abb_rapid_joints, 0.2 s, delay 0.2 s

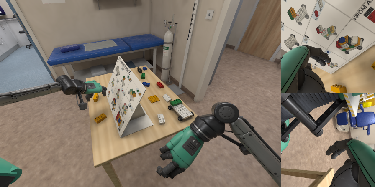R joints 41 25 -43 113 89 -99 -103, 331 19 143, 14 45 -88, -96 30 0, 76, tips 15 1 124, 24 92 125, 6 92 125, -10 40 66, -21 39 60. L joints 72 86 -81 102 59 -31 -11, 540 463 128, 28 43 -86, -83 55 0, 71, tips 15 -4 125, 24 -90 126, 6 -90 126, -10 -40 66, -21 -39 60. Torso joints 235. Base. Head 20 32. Camera 144 31 558, 72 29 -63, 34 -94 -5
T_ROB_R: MoveAbsJ [41.1,24.6,-43.4,113.0,88.6,-98.8,-103.1], vmax, fine, tool0;
T_ROB_R: g_MoveTo 75.8;
T_ROB_R: Set_thumb [14.5,1.1,123.9];
T_ROB_R: Set_index [23.8,92.1,125.2];
T_ROB_R: Set_middle [6.1,91.7,125.2];
T_ROB_R: Set_ring [-9.5,40.1,66.2];
T_ROB_R: Set_little [-21.5,39.3,59.6];
T_ROB_L: MoveAbsJ [72.5,86.1,-81.4,102.3,59.5,-31.5,-10.8], vmax, fine, tool0;
T_ROB_L: g_MoveTo 70.8;
T_ROB_L: Set_thumb [15.0,-4.0,124.7];
T_ROB_L: Set_index [23.8,-89.8,126.1];
T_ROB_L: Set_middle [6.5,-89.8,125.7];
T_ROB_L: Set_ring [-9.7,-40.5,65.8];
T_ROB_L: Set_little [-21.2,-38.5,59.9];
Set_torso [235.2];
Set_base [0.0,0.0,0.0];
Set_head [20.0,31.5];

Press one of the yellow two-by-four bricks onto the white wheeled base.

T_ROB_R: g_MoveTo 76.0;
T_ROB_R: Set_thumb [14.6,1.2,123.9];
T_ROB_R: Set_index [23.9,92.3,125.2];
T_ROB_R: Set_middle [6.1,92.4,125.1];
T_ROB_R: Set_ring [-9.5,40.1,66.4];
T_ROB_R: Set_little [-21.4,39.6,58.9];
T_ROB_L: MoveAbsJ [64.9,86.6,-84.4,109.9,30.9,-33.8,23.2], vmax, fine, tool0;
T_ROB_L: g_MoveTo 79.5;
T_ROB_L: Set_thumb [15.2,0.9,124.6];
T_ROB_L: Set_index [23.7,-93.9,125.9];
T_ROB_L: Set_middle [6.4,-93.8,125.7];
T_ROB_L: Set_ring [-9.7,-40.5,65.9];
T_ROB_L: Set_little [-20.9,-38.6,60.0];
Set_base [0.0,-0.1,0.0];
Set_head [19.9,31.6];
